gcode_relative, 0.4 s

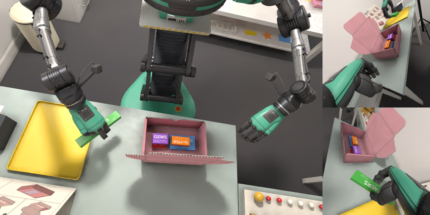R 468 -232 868, 0 -1 -100, 69 73 -1, 25, tips 15 26 124, 23 66 125, 6 66 126, -10 43 56, -22 41 51. L 416 296 851, 10 -10 -99, -64 76 -14, 26, tips 15 -26 125, 21 -68 125, 4 -67 126, -12 -67 121, -27 -70 109. Base. Camera 680 -75 1524, -43 7 -90, -6 99 10

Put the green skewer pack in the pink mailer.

T1 G91 G1 X-5.1 Y55.9 Z4.3 A0.1 B0.0 C-16.8 S10.1
